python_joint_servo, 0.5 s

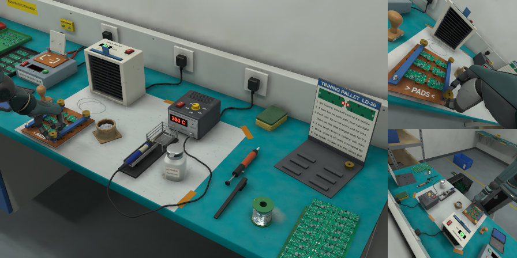R joints 1 29 135 -20 0, 508 8 49, 0 0 -100, 100 -1 0, 9, tips 11 30 124, 19 63 126, 7 45 70. Torso joints 574. Base. Camera 172 -1169 917, 47 65 -60, 81 -59 0
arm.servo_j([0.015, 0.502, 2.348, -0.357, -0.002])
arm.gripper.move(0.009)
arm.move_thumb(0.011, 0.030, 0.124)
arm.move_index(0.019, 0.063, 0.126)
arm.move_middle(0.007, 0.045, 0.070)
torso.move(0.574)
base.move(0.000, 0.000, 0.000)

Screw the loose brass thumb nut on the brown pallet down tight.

arm.servo_j([0.015, 0.501, 2.349, -0.356, -0.001])
arm.gripper.move(0.016)
arm.move_thumb(0.016, 0.024, 0.125)
arm.move_index(0.015, 0.067, 0.125)
